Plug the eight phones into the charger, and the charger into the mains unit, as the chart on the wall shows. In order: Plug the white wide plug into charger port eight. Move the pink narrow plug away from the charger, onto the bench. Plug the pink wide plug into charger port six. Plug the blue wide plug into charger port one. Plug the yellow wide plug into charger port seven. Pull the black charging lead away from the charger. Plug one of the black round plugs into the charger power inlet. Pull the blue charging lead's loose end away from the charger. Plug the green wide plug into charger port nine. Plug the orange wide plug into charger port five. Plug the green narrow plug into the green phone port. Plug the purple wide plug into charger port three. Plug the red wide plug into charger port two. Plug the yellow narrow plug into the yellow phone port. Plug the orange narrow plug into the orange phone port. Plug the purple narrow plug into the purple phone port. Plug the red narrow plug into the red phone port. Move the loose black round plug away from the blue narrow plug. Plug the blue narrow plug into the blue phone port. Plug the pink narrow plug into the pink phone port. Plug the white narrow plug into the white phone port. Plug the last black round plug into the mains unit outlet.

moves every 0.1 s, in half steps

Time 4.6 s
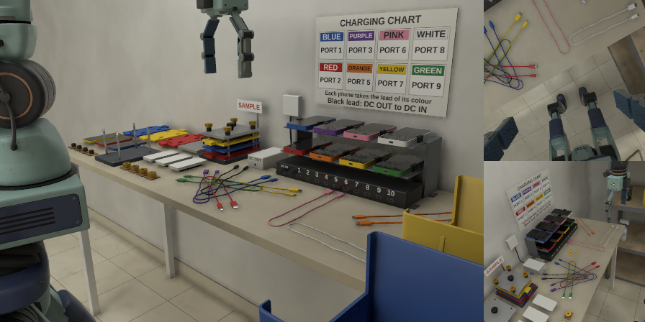C516 R493518467499600500550500414138e418428427

hold
B503498500
B511492500
B522484500
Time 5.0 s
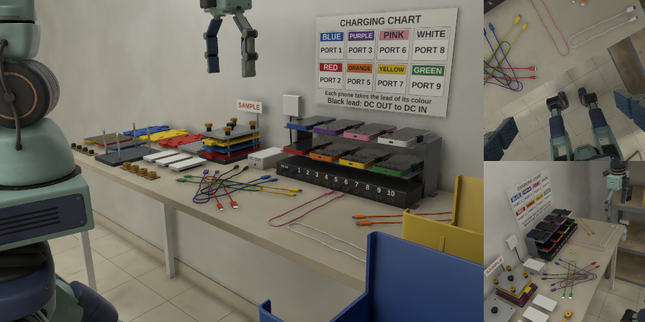C516 R496518467500600500550500414138e420428427

B531476500
B537471500
B541469500
B540470500
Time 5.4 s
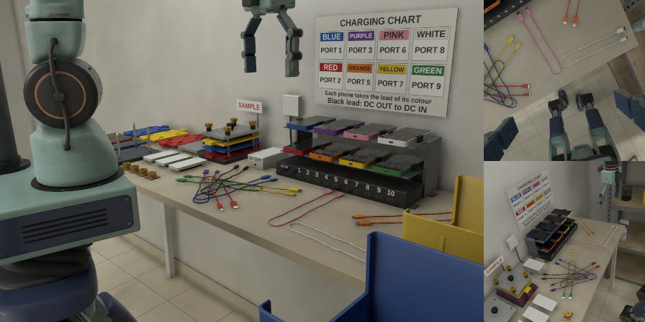C516 R518518464499600500550500414138e439428425

B537473500
B531477500
B522483500
B511491500
